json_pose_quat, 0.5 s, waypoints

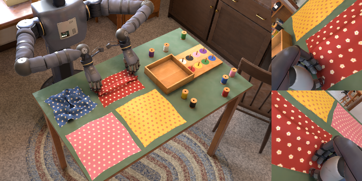R 527 -44 15, 0 0 -100, 100 -2 0, 16, tips 15 32 125, 21 62 125, 4 63 125, -12 63 121, -28 65 109. L 526 179 15, 0 0 -100, -100 3 0, 15, tips 15 -32 125, 21 -62 126, 4 -62 125, -12 -63 122, -28 -65 109. Base. Camera 1565 -580 1310, -52 41 -75, 58 81 4
{"right": {"position": [0.527, -0.044, 0.015], "rotation": [0.001, -0.715, -0.699, 0.000], "gripper": 0.016, "thumb": [0.015, 0.032, 0.125], "index": [0.021, 0.062, 0.125], "middle": [0.004, 0.063, 0.125], "ring": [-0.012, 0.063, 0.121], "little": [-0.028, 0.065, 0.109]}, "left": {"position": [0.526, 0.179, 0.015], "rotation": [0.002, -0.698, 0.716, -0.001], "gripper": 0.015, "thumb": [0.015, -0.032, 0.125], "index": [0.021, -0.062, 0.126], "middle": [0.004, -0.062, 0.125], "ring": [-0.012, -0.063, 0.122], "little": [-0.028, -0.065, 0.109]}, "base": [0.000, 0.000, 0.000]}

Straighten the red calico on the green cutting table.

{"right": {"position": [0.507, -0.044, 0.013], "thumb": [0.015, 0.031, 0.125], "index": [0.021, 0.062, 0.126], "middle": [0.004, 0.062, 0.125], "ring": [-0.012, 0.063, 0.122], "little": [-0.028, 0.066, 0.109]}, "left": {"position": [0.506, 0.179, 0.012], "rotation": [0.001, -0.698, 0.716, 0.000], "gripper": 0.016, "thumb": [0.015, -0.031, 0.125], "index": [0.021, -0.062, 0.125], "ring": [-0.013, -0.063, 0.122], "little": [-0.028, -0.066, 0.109]}}
